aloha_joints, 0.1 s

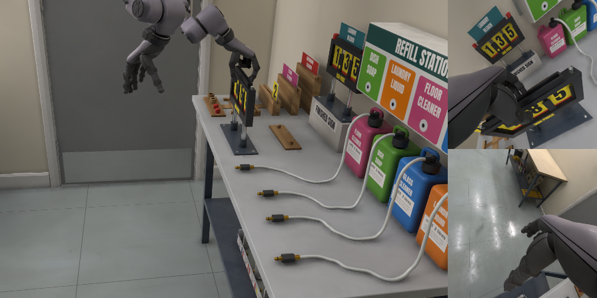R joints 52 -22 18 155 94 -15, 522 16 1024, 22 9 -97, -74 -63 -23, 96, tips 15 -12 123, 26 105 124, 5 106 125, -16 106 122, -40 102 103. L joints -8 -1 93 -41 -80 88, 366 378 988, 3 5 -100, -13 -99 -6, 38, tips 15 -20 125, 23 -73 125, 5 -73 125, -11 -40 65, -27 -38 59. Torso joints 716. Base. Camera 1720 -200 1453, -83 32 -45, 33 94 6
[-0.138, -0.011, 1.623, -0.714, -1.400, 1.536, 0.40, 0.015, -0.020, 0.125, 0.023, -0.073, 0.125, 0.005, -0.073, 0.125, -0.011, -0.040, 0.065, -0.027, -0.038, 0.059, 0.916, -0.386, 0.307, 2.713, 1.648, -0.264, 1.00, 0.015, -0.012, 0.123, 0.026, 0.105, 0.124, 0.005, 0.106, 0.125, -0.016, 0.106, 0.122, -0.040, 0.102, 0.103, 0.716, 0.000, 0.000, 0.000]

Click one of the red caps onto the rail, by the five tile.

[-0.139, -0.012, 1.670, -0.710, -1.436, 1.505, 0.39, 0.015, -0.021, 0.125, 0.023, -0.072, 0.125, 0.005, -0.072, 0.125, -0.011, -0.040, 0.066, -0.027, -0.038, 0.059, 0.917, -0.386, 0.305, 2.714, 1.647, -0.264, 1.00, 0.015, -0.012, 0.123, 0.026, 0.105, 0.124, 0.005, 0.106, 0.125, -0.016, 0.106, 0.122, -0.040, 0.102, 0.103, 0.716, 0.000, 0.000, 0.000]
